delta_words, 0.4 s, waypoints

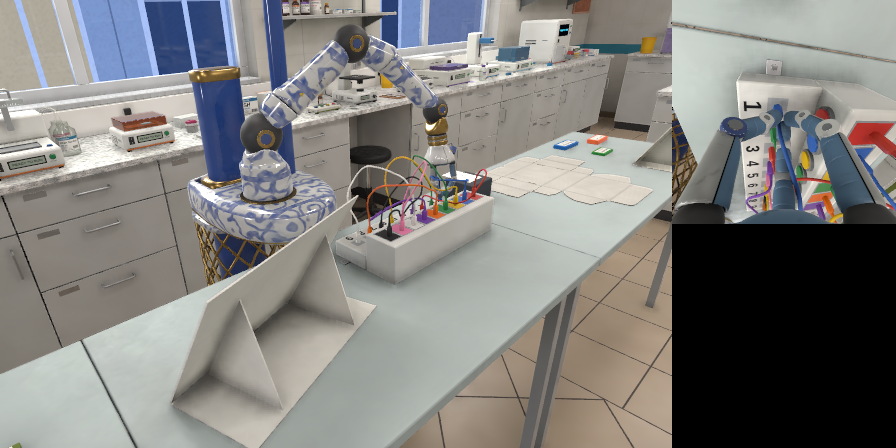R 311 503 1281, 10 98 -16, 32 -18 -93, 4, tips 0 -12 147, 7 4 147, -8 4 149. Base. Camera 593, -2 42 91, 100 4 0

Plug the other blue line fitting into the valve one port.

R left 2 up 15 near 3 tipaway 0 open 1t500500499i500500501m499502499 B500500500
